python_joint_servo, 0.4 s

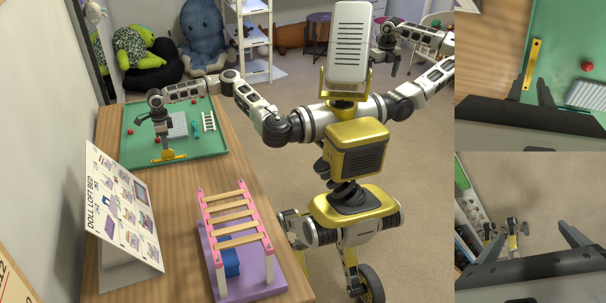R joints -5 115 28 116 -58 97 -145, 320 -338 220, 0 0 -100, 0 -100 0, 110. L joints 102 12 92 81 78 87 -6, 337 591 90, 0 0 -100, 100 -5 0, 28. Torso joints 236. Base. Camera -886 568 913, 79 -15 -60, -24 -97 -8
right.servo_j([-0.079, 2.005, 0.481, 2.023, -1.007, 1.701, -2.526])
right.gripper.move(0.110)
left.servo_j([1.780, 0.206, 1.607, 1.419, 1.355, 1.525, -0.097])
left.gripper.move(0.028)
torso.move(0.236)
base.move(0.000, 0.000, 0.000)

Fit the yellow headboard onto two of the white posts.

right.servo_j([-0.080, 2.006, 0.481, 2.023, -1.007, 1.700, -2.526])
left.servo_j([1.767, 0.207, 1.621, 1.426, 1.368, 1.509, -0.101])
